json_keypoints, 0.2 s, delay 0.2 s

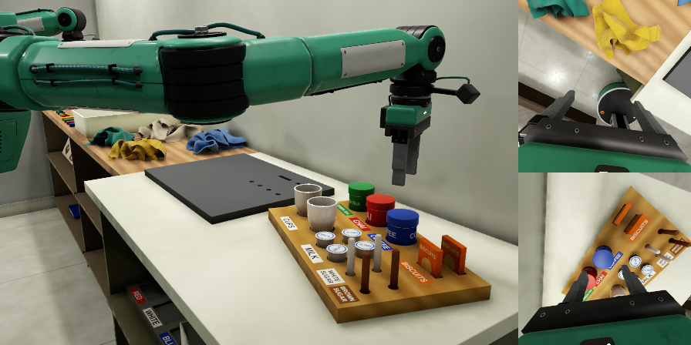R 480 -772 151, 1 1 -100, -100 -10 -1, 64. L 517 287 241, 0 0 -100, 0 -100 0, 110. Base. Camera -272 -1045 378, 75 60 -28, 62 -79 -2
{"right": {"points": [479.3, -773.8, 271.3, 521.7, -768.2, 151.6, 438.4, -776.4, 151.0]}, "left": {"points": [517.1, 286.7, 361.1, 516.8, 221.8, 241.0, 516.8, 351.8, 241.1]}, "base": [0.0, 0.0, 0.000]}

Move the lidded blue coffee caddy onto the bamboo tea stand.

{"right": {"points": [442.9, -758.8, 309.5, 485.4, -754.6, 189.8, 402.1, -762.9, 189.2]}, "left": {"points": [516.9, 286.5, 361.2, 516.7, 221.5, 241.2, 516.6, 351.5, 241.3]}}
